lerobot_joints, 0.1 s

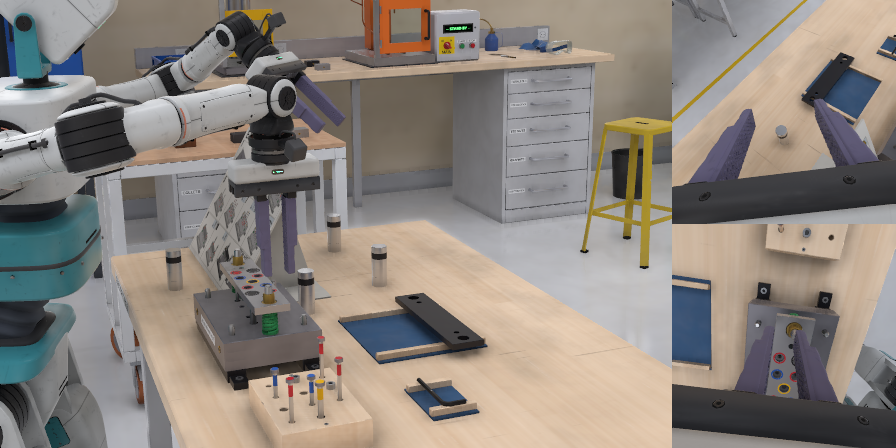R joints 110 46 -101 97 -76 92 -57, 474 -230 173, 0 1 -100, -95 -30 -1, 24. L joints 93 61 -65 114 81 -69 -153, 555 192 322, 67 -37 -64, -48 -88 0, 72. Torso joints 376. Base. Camera 557 -1681 636, 0 96 -27, 100 -1 -3
{"right_j1.pos": 109.9, "right_j2.pos": 46.0, "right_j3.pos": -100.6, "right_j4.pos": 97.3, "right_j5.pos": -75.7, "right_j6.pos": 91.7, "right_j7.pos": -57.4, "right_grip.pos": 19, "left_j1.pos": 93.3, "left_j2.pos": 60.9, "left_j3.pos": -65.0, "left_j4.pos": 114.2, "left_j5.pos": 81.1, "left_j6.pos": -69.3, "left_j7.pos": -152.7, "left_grip.pos": 56, "t1.pos": 376.5, "forward.pos": 0.0, "left.pos": 0.0, "turn_left.pos": 0.0}

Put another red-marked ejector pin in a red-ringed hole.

{"right_j1.pos": 109.1, "right_j2.pos": 48.2, "right_j3.pos": -100.8, "right_j4.pos": 90.6, "right_j5.pos": -77.4, "right_j6.pos": 93.4, "right_j7.pos": -66.1, "right_grip.pos": 19, "left_j1.pos": 93.3, "left_j2.pos": 60.8, "left_j3.pos": -65.0, "left_j4.pos": 114.2, "left_j5.pos": 81.1, "left_j6.pos": -69.4, "left_j7.pos": -152.7, "left_grip.pos": 56, "t1.pos": 376.4, "forward.pos": 0.0, "left.pos": 0.1, "turn_left.pos": 0.0}
